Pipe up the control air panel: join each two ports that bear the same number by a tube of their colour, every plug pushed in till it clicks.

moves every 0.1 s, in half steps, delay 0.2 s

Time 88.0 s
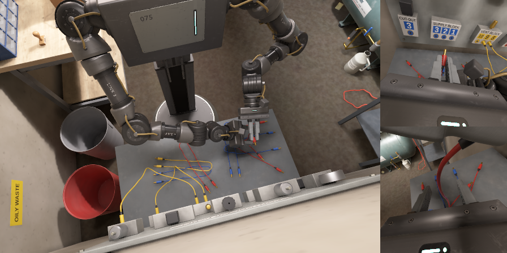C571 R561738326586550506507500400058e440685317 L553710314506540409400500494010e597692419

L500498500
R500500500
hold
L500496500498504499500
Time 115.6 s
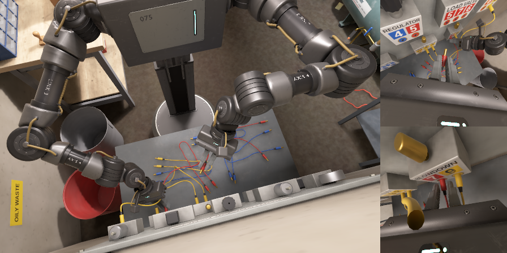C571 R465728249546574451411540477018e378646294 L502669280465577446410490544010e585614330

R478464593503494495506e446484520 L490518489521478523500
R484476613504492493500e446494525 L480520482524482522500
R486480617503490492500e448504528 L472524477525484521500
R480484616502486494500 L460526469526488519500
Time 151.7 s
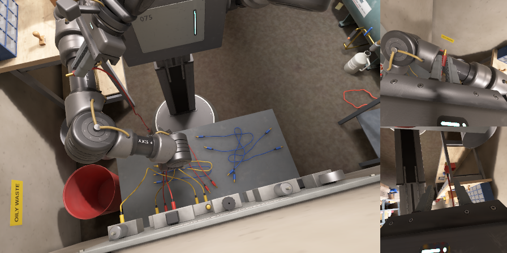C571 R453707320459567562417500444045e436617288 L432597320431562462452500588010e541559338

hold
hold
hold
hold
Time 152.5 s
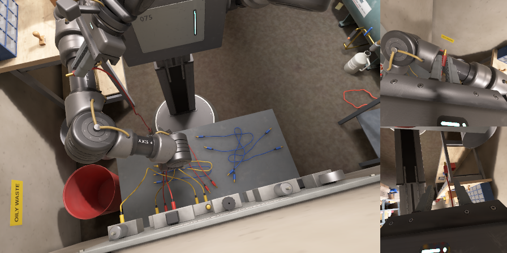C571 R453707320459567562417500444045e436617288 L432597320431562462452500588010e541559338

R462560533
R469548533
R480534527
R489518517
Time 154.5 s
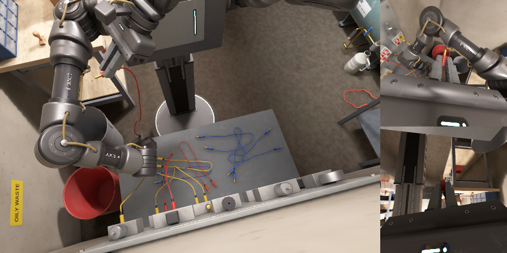C571 R435719319476568569415519452010e413625285 L449600321436565460444495583010e552559339

R491494449476520475500 L592558465505486496500
R503492454471520479500 L578562457502486497500
R510488459469520482500 L563562458501488498500
R510478459466518483500 L548562459501488498500e532540487
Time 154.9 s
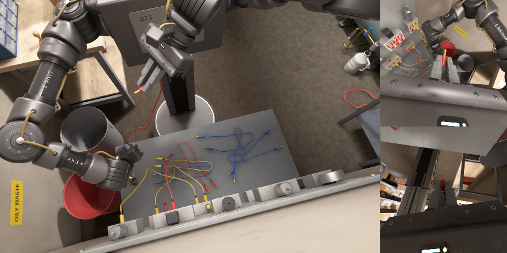C571 R430717308498577563414531460010e391622287 L468610316441569457435493576010e568565340

R508470458465518484500 L537562462501490498500e523538486
R508462458465518484500 L527562465501490496500
R507456457465518484500 L522564469502490497500
R505450456466518483500 L516560472502490497500
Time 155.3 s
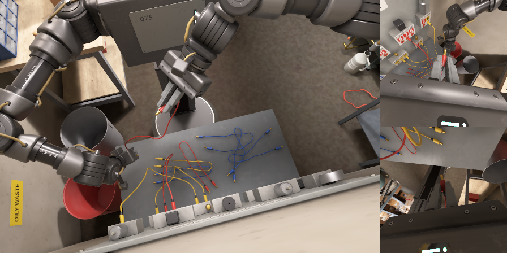C571 R432713300514589544413532463010e376617291 L477622308445569453430493571010e575574337

R504446453466518483500 L513560473504492498500
R503444454467516485500 L507560474504492498500
R506444454467516485500e452472533 L506558473504492498500
R509446453465516487500 L505554470502490497500
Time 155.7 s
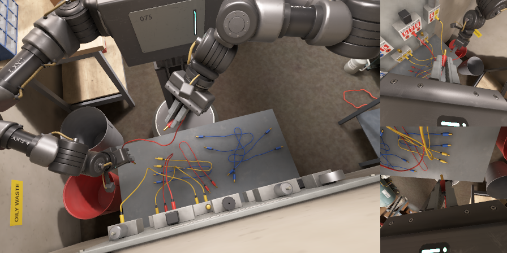C571 R433704293526594523412533466010e363612297 L479632303449571451426494567010e575581333

R510450452464518489500 L506548468501490498500
R513454451463518490500 L505544467503490499500
R514462449463518490500 L505540463503488499500
R519468448463516490500 L505536460504488498500
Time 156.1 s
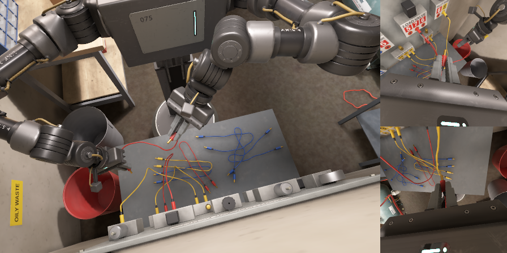C571 R434693282535593495411532468010e355607303 L480644296454573450422493562010e573589329

R522472445462518492500 L505530456504486498500
R523480446462518497500 L504522453503486499500e486512489
R527484444462518497500 L505518448503486499500e485508490
R531486441461516498500 L505512448503486499500
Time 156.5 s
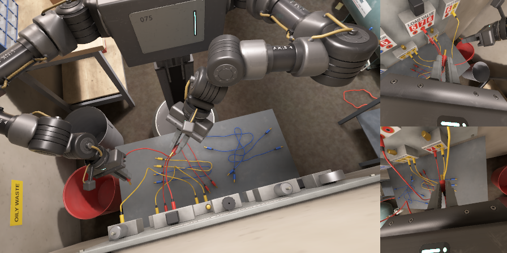C571 R438687272538587468409529471010e353607304 L481651288459575448417492555010e571594326

R530488439462514499500 L507514449503486499500
R529490438467512500500e545506472 L504510457503488499500
R524494441475510498500 L502508468502490501500
R515496462486506500500 L502504482
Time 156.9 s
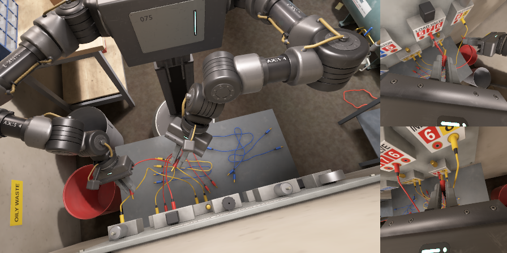C571 R442685262534577447406524474010e360608300 L482653280463576446413492548010e567595324

hold
hold
hold
hold
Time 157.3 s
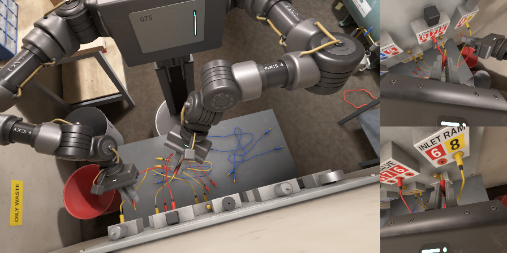C571 R446684254532571437405521476010e365609297 L482655275465576445411491544010e566597323

hold
hold
hold
hold
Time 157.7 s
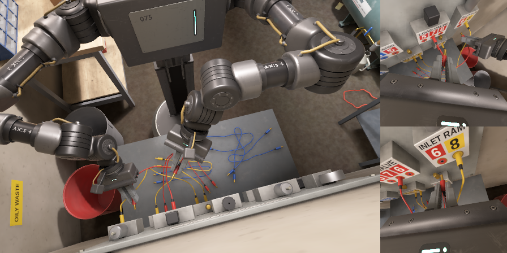C571 R446684254532571437405521476010e365609297 L482654275465576445411491544010e566597323

hold
R495496485498500499500
R492494468
R496494462498502499500
R504498469
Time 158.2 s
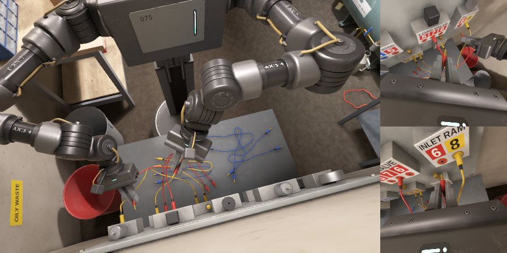C571 R445684254532570436405521476010e364609297 L482654275465576445411491544010e566597323

R507500478497500501500
R505500484
R504498486
R505498484
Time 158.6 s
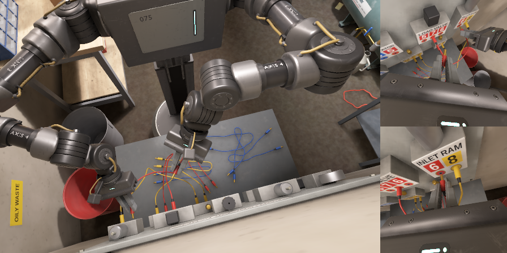C571 R445683247531570436405521476010e364610297 L482654275465576445411491544010e566597323

R506500480
R506500473498502499500
R508500465497504498500
R508500462494504498500
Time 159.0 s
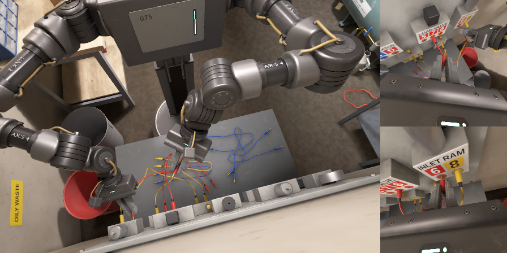C571 R446683245531570436405520476010e365611296 L482654276465576445411491544010e566597323

R508500458
R509500453492504497500e510502495
R510500452
R510500452
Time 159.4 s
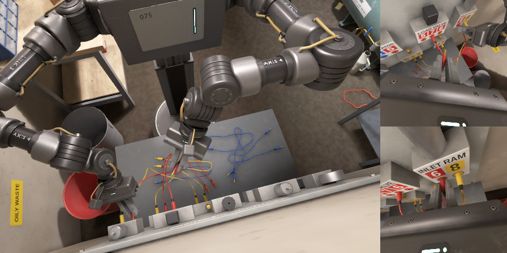C571 R446683244531570435405520476010e366612296 L482654277465576445411491544010e566597323

R508500455
hold
hold
R507500459
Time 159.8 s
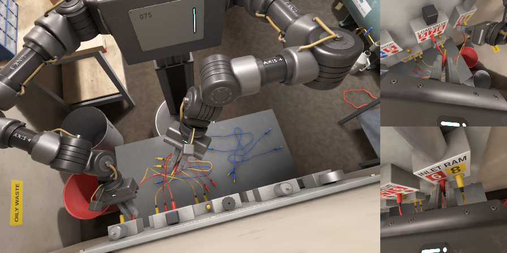C571 R446683243531569435405520476010e367611295 L482654277465576445411491544010e566597323

R506500473495502497500
R503500485497502498500
R501500496498500499500
R501500503500500500500
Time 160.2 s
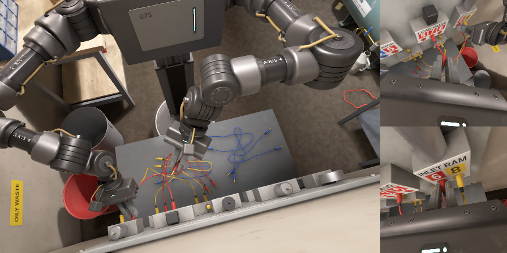C571 R446683243531570435405520476010e367611296 L482654277465576445411491544010e566597323

R499500504 L499500497
hold
R499500504 L498498503
hold
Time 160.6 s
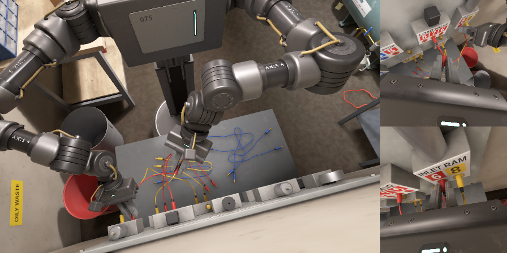C571 R446683243532570435405521476010e366611296 L482655275465576445411491544010e566597323

hold
hold
R498500506500500500510
R498500506500500500508
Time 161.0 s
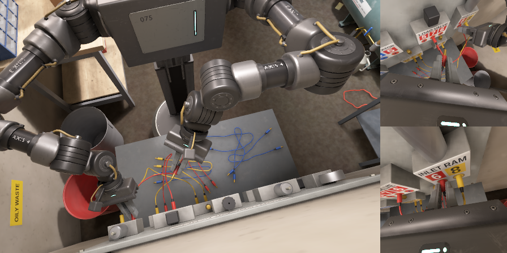C571 R446683243532570435405521476010e365611296 L482654275465576445411491544010e566597323

hold
R499498504 L502498501
R495488511 L503506499503496507500
R486470529500498500500 L503520495510490518500
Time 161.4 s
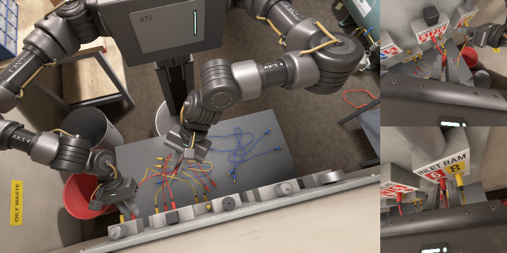C571 R446683244532570435405521476018e365611296 L482654275465576445411491544010e566597323

R471464552498490496500 L504530493515486529500
R453476577493474488500e383522574 L504534493516484534500
R438496591488462485506e349556612 L501534496513482535500
R426510595484454485500e343570639 L492536495512482536500
